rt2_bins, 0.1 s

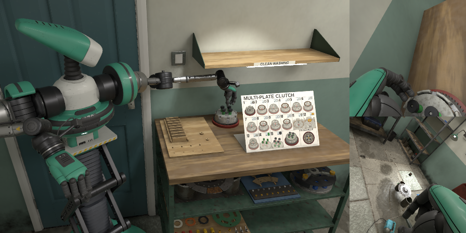R 485 -202 278, 13 2 -99, 97 21 13, 5, tips 15 32 125, 16 61 126, 7 43 74, -10 40 66, -21 39 59. L 144 895 124, 0 0 -100, 9 -100 0, 27, tips 15 -25 124, 24 -68 125, 6 -68 126, -10 -40 66, -21 -40 59. Base. Camera 1076 -389 801, -67 59 -44, 66 75 0

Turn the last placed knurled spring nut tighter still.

0 128 128 128 128 128 128 242 128 128 128 128 128 128 128 128 128 128 128 128 128 128 128 127 130 125 129 128 137 182 128 128 128 128 128 128 128 128 128 128 128 128 128 128 128 128 128 128
